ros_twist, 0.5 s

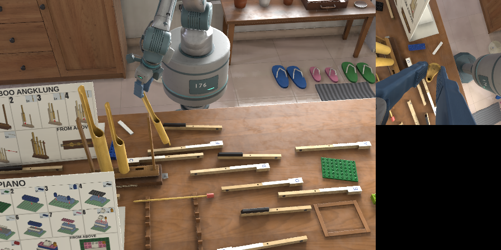R 455 -323 1010, -25 -20 -95, -71 70 4, 24. Base. Camera 1542 -446 1959, -66 17 -73, 26 96 -1

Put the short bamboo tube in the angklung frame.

twist: {linear: {x: 0.144, y: 0.021, z: 0.097}, angular: {x: -0.36, y: 0.24, z: 0.45}}
gripper: {position: 0.000}
cmd_vel: {linear: {x: 0.000, y: 0.000}, angular: {z: 0.000}}
